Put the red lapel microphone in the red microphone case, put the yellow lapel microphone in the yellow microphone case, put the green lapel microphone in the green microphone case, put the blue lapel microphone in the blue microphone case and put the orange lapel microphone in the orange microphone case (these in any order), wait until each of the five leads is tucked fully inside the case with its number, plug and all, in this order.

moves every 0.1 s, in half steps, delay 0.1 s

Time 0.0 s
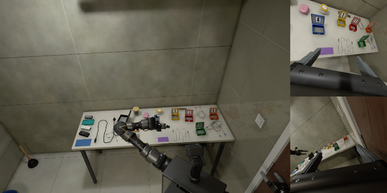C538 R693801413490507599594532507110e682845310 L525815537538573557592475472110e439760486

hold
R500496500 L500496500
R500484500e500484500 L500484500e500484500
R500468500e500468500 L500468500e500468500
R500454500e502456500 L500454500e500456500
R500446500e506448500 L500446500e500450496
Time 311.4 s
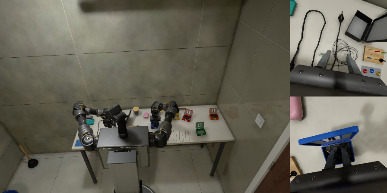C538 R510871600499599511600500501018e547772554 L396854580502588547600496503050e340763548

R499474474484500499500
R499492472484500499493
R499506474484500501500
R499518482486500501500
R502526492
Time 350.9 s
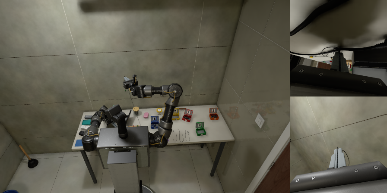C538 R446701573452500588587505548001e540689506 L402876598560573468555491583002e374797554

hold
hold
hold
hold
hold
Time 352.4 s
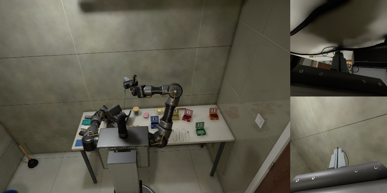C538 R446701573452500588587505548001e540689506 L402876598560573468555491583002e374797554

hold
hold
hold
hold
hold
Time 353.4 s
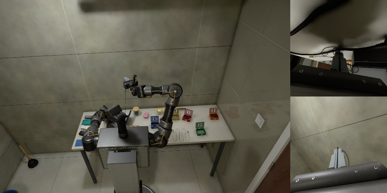C538 R446701573452500588587505548001e540689506 L402876598560573468555491583002e374797554

hold
hold
hold
hold
hold
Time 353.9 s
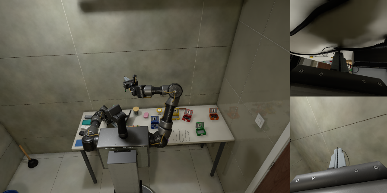C538 R446701573452500588587505548001e540689506 L402876598560573468555491583002e374797554

hold
hold
hold
hold
hold
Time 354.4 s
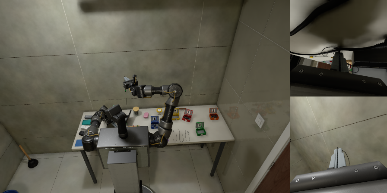C538 R446701573452500588587505548001e540689506 L402876598560573468555491583002e374797554

hold
hold
hold
hold
hold
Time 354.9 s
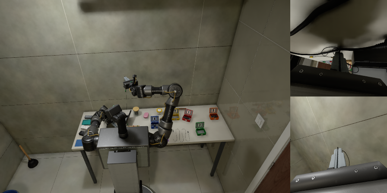C538 R446701573452500588587505548001e540689506 L402876598560573468555491583002e374797554

hold
hold
hold
hold
hold
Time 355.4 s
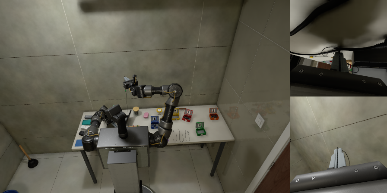C538 R446701573452500588587505548001e540689506 L402876598560573468555491583002e374797554

hold
hold
hold
hold
hold
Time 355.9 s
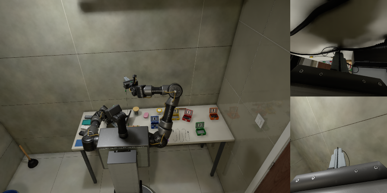C538 R446701573452500588587505548001e540689506 L402876598560573468555491583002e374797554

hold
hold
hold
hold
hold
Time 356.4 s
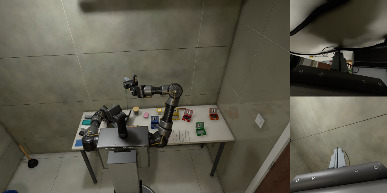C538 R446701573452500588587505548001e540689506 L402876598560573468555491583002e374797554

hold
hold
hold
hold
hold
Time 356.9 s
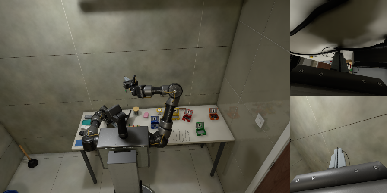C538 R446701573452500588587505548001e540689506 L402876598560573468555491583002e374797554

hold
hold
hold
hold
hold
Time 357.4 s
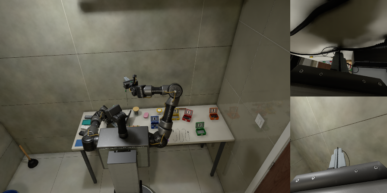C538 R446701573452500588587505548001e540689506 L402876598560573468555491583002e374797554

hold
hold
hold
hold
hold
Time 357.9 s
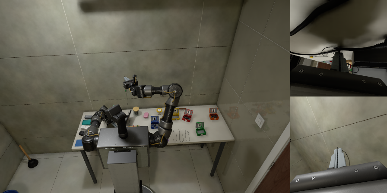C538 R446701573452500588587505548001e540689506 L402876598560573468555491583002e374797554

hold
hold
hold
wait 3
R522500501503500476500e522512507
R546500504504502450500e540514500
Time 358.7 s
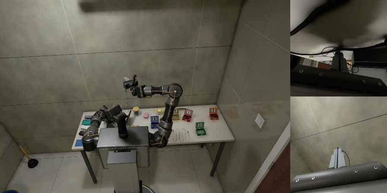C538 R447701573452501588588504548001e542690506 L402876598560573468555491583002e374797554

R560500507503500438500
R560498505505498438500e534512494
R556498503505496436500e528510495
R552500505503494436500e519504489
R552500507501492438500e516504495
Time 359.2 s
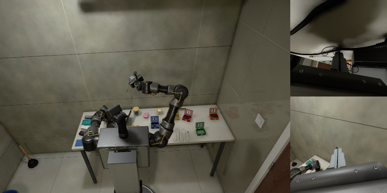C538 R462701575457523587575455548001e551692504 L402876598560573468555491583002e374797554

R554500505501490438500e510504496
R556500505501488438500
R556500505499486438500
R554506505497484440500
R554514505497482440500e497486472
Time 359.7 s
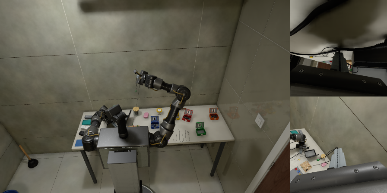C538 R476702577467545583534423555001e553692501 L402876598560573468555491583002e374796554

R556520505497480440500
R556520505495478440500
R556520505493476442500
R552518505493478446500
R532510504494486464500
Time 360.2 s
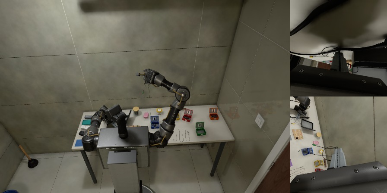C538 R491706578480562575480422559001e551689497 L402876598560573468555491583002e374797554

R510502502497494486500
hold
hold
hold
R500522498500502500500
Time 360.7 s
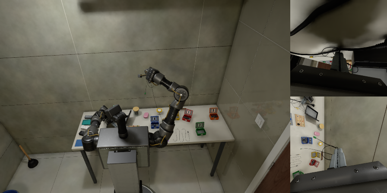C538 R493707578483566573469426560001e550689496 L402876598560573468555491583002e374797554

R500548498498502500500
R502568498496502498500
R510578498496500498500e531522514
R526576491494500498500e544526506
R541566480494500500500e554530497
